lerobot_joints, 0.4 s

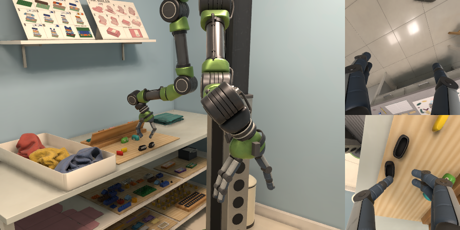R joints 49 -15 95 -13 -114 -20, 207 -397 82, 5 -5 -100, 86 -50 7, 39, tips 0 -29 146, 12 27 146, -12 27 147. L joints 65 32 68 -39 -113 -76, 253 741 270, 0 0 -100, -100 0 0, 126, tips 0 75 145, 12 -74 147, -12 -74 147. Torso joints 815. Base. Camera 662 1355 632, -33 -92 -23, -94 34 -1
{"right_j1.pos": 49.0, "right_j2.pos": -15.4, "right_j3.pos": 95.4, "right_j4.pos": -12.7, "right_j5.pos": -113.7, "right_j6.pos": -20.2, "right_grip.pos": 31, "right_thumb_x.pos": 0.0, "right_thumb_y.pos": -28.8, "right_thumb_z.pos": 145.8, "right_index_x.pos": 11.5, "right_index_y.pos": 27.5, "right_index_z.pos": 146.3, "right_middle_x.pos": -11.5, "right_middle_y.pos": 27.4, "right_middle_z.pos": 146.6, "left_j1.pos": 64.9, "left_j2.pos": 31.6, "left_j3.pos": 67.5, "left_j4.pos": -39.3, "left_j5.pos": -113.0, "left_j6.pos": -76.3, "left_grip.pos": 100, "left_thumb_x.pos": 0.0, "left_thumb_y.pos": 75.2, "left_thumb_z.pos": 145.4, "left_index_x.pos": 11.5, "left_index_y.pos": -74.1, "left_index_z.pos": 146.5, "left_middle_x.pos": -11.5, "left_middle_y.pos": -74.1, "left_middle_z.pos": 146.5, "t1.pos": 815.1, "forward.pos": 0.0, "left.pos": 0.0, "turn_left.pos": 0.0}

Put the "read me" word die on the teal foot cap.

{"right_j1.pos": 53.7, "right_j2.pos": -18.1, "right_j3.pos": 95.6, "right_j4.pos": -9.4, "right_j5.pos": -113.5, "right_j6.pos": -14.7, "right_grip.pos": 31, "right_thumb_x.pos": 0.0, "right_thumb_y.pos": -28.8, "right_thumb_z.pos": 145.7, "right_index_x.pos": 11.5, "right_index_y.pos": 27.1, "right_index_z.pos": 146.2, "right_middle_x.pos": -11.5, "right_middle_y.pos": 27.5, "right_middle_z.pos": 146.5, "left_j1.pos": 64.9, "left_j2.pos": 31.6, "left_j3.pos": 67.6, "left_j4.pos": -39.3, "left_j5.pos": -113.1, "left_j6.pos": -76.3, "left_grip.pos": 100, "left_thumb_x.pos": 0.0, "left_thumb_y.pos": 75.2, "left_thumb_z.pos": 145.4, "left_index_x.pos": 11.5, "left_index_y.pos": -74.1, "left_index_z.pos": 146.5, "left_middle_x.pos": -11.5, "left_middle_y.pos": -74.1, "left_middle_z.pos": 146.5, "t1.pos": 815.1, "forward.pos": 0.0, "left.pos": 0.0, "turn_left.pos": 0.0}
